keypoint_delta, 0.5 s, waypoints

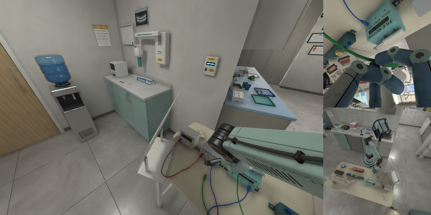R 314 442 251, 54 82 18, 40 -44 80, 14, tips 0 28 100, 7 2 130, -10 1 129. Base. Camera 1521, 0 52 85, 100 0 0

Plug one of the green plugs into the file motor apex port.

R535626496502497468497513444t500500500i493498495m508501495
